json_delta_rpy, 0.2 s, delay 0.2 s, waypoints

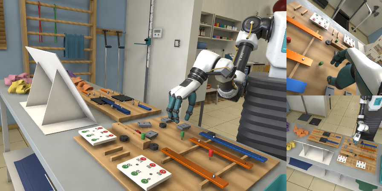R 555 -313 74, 1 0 -100, 87 -49 1, 35, tips 15 22 124, 24 72 126, 6 72 126, -10 40 66, -22 39 59. Base. Camera 1225 -93 315, -85 -48 -24, -51 86 7

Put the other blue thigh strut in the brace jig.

{"arm": {"position": {"x": 3.3, "y": 15.1, "z": 0.7}, "rotation": {"roll": 0.1, "pitch": 0.1, "yaw": -0.2}, "thumb": {"thumb_x": -0.1, "thumb_y": 0.1, "thumb_z": 0.0}, "index": {"index_x": 0.0, "index_y": 0.1, "index_z": 0.0}, "middle": {"middle_x": -0.1, "middle_y": -0.6, "middle_z": 0.0}, "ring": {"ring_x": 0.0, "ring_y": 0.0, "ring_z": -0.1}, "little": {"little_x": 0.3, "little_y": 0.0, "little_z": -0.4}}}
